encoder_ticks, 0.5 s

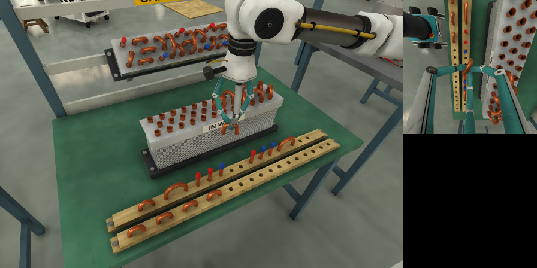R joints 58 48 -68 127 71 -100 101, 461 -164 203, 0 0 -100, 88 -47 0, 9, tips 0 -18 199, 6 4 200, -7 4 199. Torso joints 443. Base. Camera 85 134 620, 62 -34 -70, -46 -89 2
2711,2596,1273,3494,2859,910,3199,9,0,-18,199,6,4,200,-7,4,199,443,0,0,2048

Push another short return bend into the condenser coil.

2773,2516,1313,3315,2882,870,3368,5,0,-16,199,5,2,199,-7,3,199,443,0,0,2048
